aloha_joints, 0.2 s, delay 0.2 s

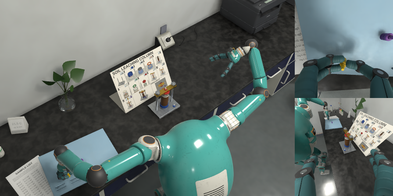R joints 46 85 25 83 137 -108 38, 416 -379 1145, 9 83 -55, 100 -8 4, 126, tips 0 -75 146, 12 74 147, -12 74 147. L joints 101 139 -106 104 -74 68 -102, 221 643 859, -3 1 -100, 11 -99 -1, 5, tips 0 13 129, 12 -7 130, -12 -12 130. Torso joints 398. Base. Camera -676 599 2467, 59 -28 -76, -40 -92 2
[1.756, 2.421, -1.848, 1.807, -1.287, 1.180, -1.786, 0.04, 0.000, 0.013, 0.129, 0.012, -0.007, 0.130, -0.012, -0.012, 0.130, 0.807, 1.476, 0.441, 1.456, 2.384, -1.882, 0.669, 1.00, 0.000, -0.075, 0.146, 0.012, 0.074, 0.147, -0.012, 0.074, 0.147, 0.398, 0.000, 0.000, 0.000]

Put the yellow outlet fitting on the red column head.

[1.754, 2.424, -1.837, 1.806, -1.283, 1.191, -1.788, 0.00, 0.000, 0.008, 0.127, 0.012, -0.004, 0.129, -0.012, -0.006, 0.128, 0.807, 1.476, 0.441, 1.456, 2.384, -1.882, 0.670, 1.00, 0.000, -0.075, 0.146, 0.012, 0.074, 0.147, -0.012, 0.074, 0.147, 0.398, 0.000, 0.000, 0.000]
